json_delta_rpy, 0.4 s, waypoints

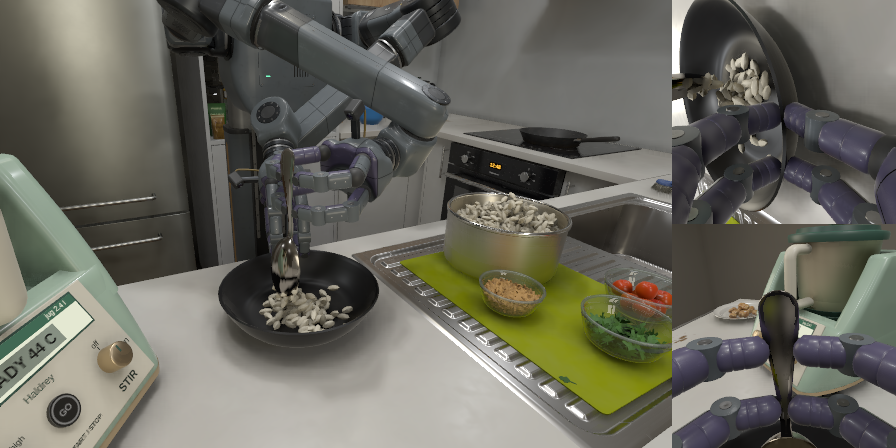R 758 -255 1085, 34 -93 -10, -94 -34 -1, 14, tips 22 -18 155, 22 15 156, -22 12 156, -22 -12 156. L 641 -204 947, 72 -19 -67, -65 17 -74, 0, tips 22 7 174, 22 -11 175, -22 -10 175, -22 8 175. Camera 1194 -420 1244, -81 44 -39, 47 88 3

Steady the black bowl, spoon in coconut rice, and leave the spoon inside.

{"right": {"position": {"x": 5.8, "y": -33.0, "z": -12.7}, "rotation": {"roll": 26.6, "pitch": 9.0, "yaw": 2.2}, "grip": 0.00, "thumb": {"thumb_x": 0.0, "thumb_y": 2.0, "thumb_z": -1.1}, "index": {"index_x": 0.0, "index_y": -3.4, "index_z": -1.8}, "middle": {"middle_x": 0.0, "middle_y": -4.1, "middle_z": -1.7}, "ring": {"ring_x": 0.0, "ring_y": 5.7, "ring_z": -4.6}}, "left": {"position": {"x": 0.5, "y": -0.1, "z": -1.2}, "rotation": {"roll": 0.1, "pitch": -0.3, "yaw": 0.1}, "thumb": {"thumb_x": -0.1, "thumb_y": -19.2, "thumb_z": -10.2}, "index": {"index_x": 1.0, "index_y": 37.0, "index_z": -23.0}, "middle": {"middle_x": 1.0, "middle_y": 35.0, "middle_z": -21.0}, "ring": {"ring_x": 1.0, "ring_y": -31.0, "ring_z": -17.0}}}
